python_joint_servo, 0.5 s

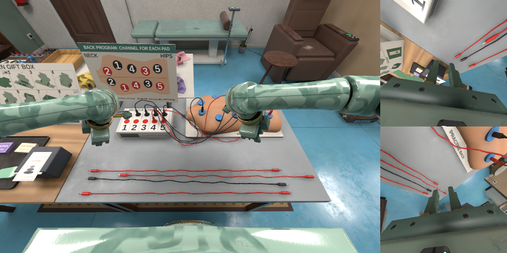R joints 92 37 -104 113 125 -136 68, 412 -247 172, 1 -52 -85, 87 -41 27, 24. L joints 80 55 -93 116 110 -133 44, 410 344 148, 1 49 -87, -92 -34 -21, 24. Torso joints 365. Base. Head 0 53. Camera 131 0 594, 61 0 -79, 0 -100 0
right.servo_j([1.613, 0.638, -1.820, 1.974, 2.179, -2.376, 1.185])
right.gripper.move(0.024)
left.servo_j([1.402, 0.953, -1.630, 2.017, 1.918, -2.329, 0.776])
left.gripper.move(0.024)
torso.move(0.365)
base.move(0.000, 0.000, 0.000)
head.move(0.001, 0.919)

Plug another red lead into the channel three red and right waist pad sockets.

right.servo_j([1.520, 0.582, -2.008, 1.935, 2.148, -2.485, 1.085])
left.servo_j([1.379, 0.832, -1.868, 1.991, 1.950, -2.517, 0.886])
